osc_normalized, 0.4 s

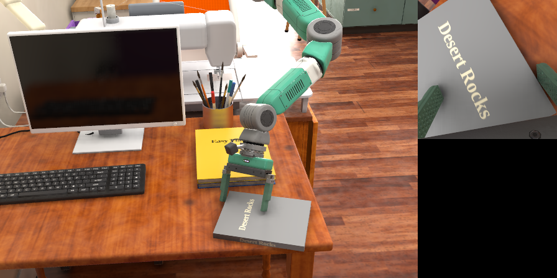R 667 -151 791, 48 -22 -85, -55 -83 -9, 110. Base. Camera 1714 -252 1582, -87 2 -50, 4 100 -4

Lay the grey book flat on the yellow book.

[-0.006, 0.391, -0.001, -0.004, -0.009, -0.279, -1.00, 0.000, 0.000, 0.000]
